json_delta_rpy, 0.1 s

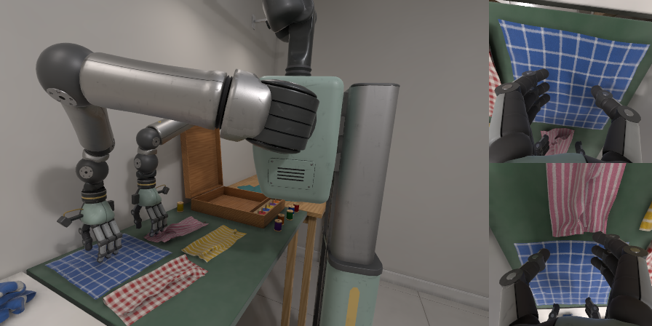R 532 -53 58, -1 0 -100, -98 21 1, 67, tips 0 -43 145, 23 42 146, 0 42 146, -23 41 146. L 577 116 57, -2 0 -100, 98 -21 -2, 67, tips 0 43 145, 23 -42 147, 0 -42 147, -23 -42 147. Base. Camera 40 648 437, 21 -96 -16, -97 -22 5

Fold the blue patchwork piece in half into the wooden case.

{"right": {"position": {"x": 3.5, "y": 10.7, "z": -0.4}, "rotation": {"roll": 0.0, "pitch": 0.1, "yaw": -0.8}, "grip": 0.54}, "left": {"position": {"x": 3.4, "y": 9.4, "z": -0.8}, "rotation": {"roll": -0.2, "pitch": -0.1, "yaw": -0.7}, "grip": 0.54}}
